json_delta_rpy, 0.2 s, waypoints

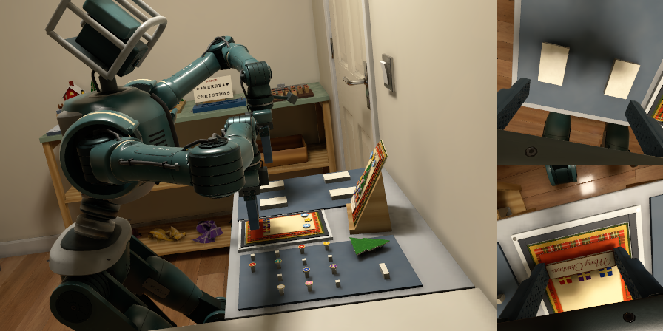R 325 -121 43, -1 1 -100, 0 100 1, 75. L 375 116 122, -1 0 -100, 0 -100 0, 110. Base. Camera 388 -1293 535, -5 95 -30, 99 0 -15

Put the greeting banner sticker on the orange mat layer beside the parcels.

{"right": {"position": {"x": 0.3, "y": -0.1, "z": -1.4}, "rotation": {"roll": 0.1, "pitch": 0.0, "yaw": 0.0}, "grip": 0.64}, "left": {"position": {"x": 0.0, "y": -0.1, "z": -0.1}}, "base": {"forward": -0.1, "left": 0.2, "turn_left": 0.0}}
